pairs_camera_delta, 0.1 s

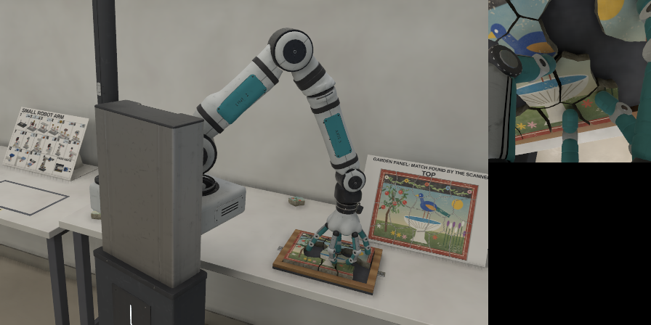R 291 280 1355, -4 94 34, -5 33 -94, 55, tips 0 -35 147, 89 -29 145, 21 29 147, -21 29 146, -90 -29 145. Base. Camera 746, 5 -94 -33

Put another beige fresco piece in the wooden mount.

position x=+0 y=+0 z=+0 grip=+5 thumb thumb_x=+0 thumb_y=-3 thumb_z=+0 index index_x=+12 index_y=-4 index_z=-7 middle middle_x=+1 middle_y=+1 middle_z=+0 ring ring_x=-2 ring_y=+2 ring_z=+0 little little_x=-13 little_y=-4 little_z=-8 | base forward=+0 left=+0 turn_left=+0.0
